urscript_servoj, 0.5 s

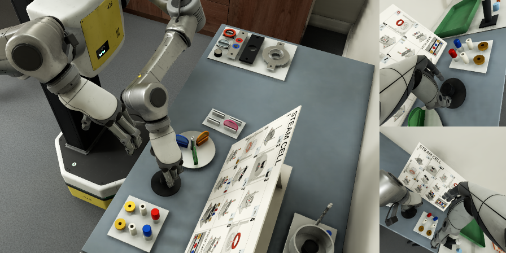R joints 44 125 -14 117 115 -70 29, 461 -475 307, 0 0 -100, 100 0 0, 104, tips 9 -10 133, 25 112 135, 7 113 135, -11 113 131. L joints 108 -5 -82 72 68 -62 69, 539 -392 49, 0 0 -100, -77 64 0, 28, tips 13 -20 134, 17 -82 135, 7 -47 80, -11 -44 71. Torso joints 555. Camera 795 -841 933, -23 57 -79, 92 40 1
servoj([0.7626, 2.1762, -0.2499, 2.0507, 2.0125, -1.2162, 0.5106]) # right
rq_move(0) # right
set_thumb([0.009, -0.010, 0.133]) # right
set_index([0.025, 0.112, 0.135]) # right
set_middle([0.007, 0.113, 0.135]) # right
set_ring([-0.011, 0.113, 0.131]) # right
servoj([1.8835, -0.0873, -1.4283, 1.2566, 1.1942, -1.0737, 1.2038]) # left
rq_move(185) # left
set_thumb([0.013, -0.020, 0.134]) # left
set_index([0.017, -0.082, 0.135]) # left
set_middle([0.007, -0.047, 0.080]) # left
set_ring([-0.011, -0.044, 0.071]) # left
set_torso([0.555])

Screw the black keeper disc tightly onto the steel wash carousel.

servoj([0.7611, 2.1746, -0.2451, 2.0480, 2.0128, -1.2204, 0.5105]) # right
servoj([1.8985, -0.0864, -1.5084, 1.2680, 1.2052, -0.9972, 1.2567]) # left
rq_move(187) # left
set_thumb([0.014, -0.022, 0.134]) # left
set_index([0.016, -0.081, 0.135]) # left
set_torso([0.554])
